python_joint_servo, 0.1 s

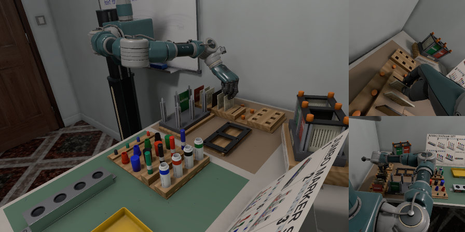R joints 90 14 -98 94 52 -77 86, 580 96 88, 0 0 -100, 100 1 0, 0, tips 15 39 124, 24 53 126, 6 54 125, -10 40 64, -21 39 57. Torso joints 648. Base. Camera 1071 -715 490, -64 62 -46, 72 69 -8
arm.servo_j([1.573, 0.246, -1.704, 1.635, 0.908, -1.346, 1.497])
arm.gripper.move(0.000)
arm.move_thumb(0.015, 0.039, 0.124)
arm.move_index(0.024, 0.053, 0.126)
arm.move_middle(0.006, 0.054, 0.125)
arm.move_ring(-0.010, 0.040, 0.064)
arm.move_little(-0.021, 0.039, 0.057)
torso.move(0.648)
base.move(0.000, 0.000, 0.000)

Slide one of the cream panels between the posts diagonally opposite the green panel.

arm.servo_j([1.602, 0.249, -1.677, 1.644, 0.941, -1.372, 1.478])
arm.move_thumb(0.016, 0.047, 0.121)
arm.move_index(0.022, 0.047, 0.124)
arm.move_middle(0.006, 0.051, 0.124)
arm.move_ring(-0.010, 0.040, 0.061)
arm.move_little(-0.020, 0.039, 0.055)
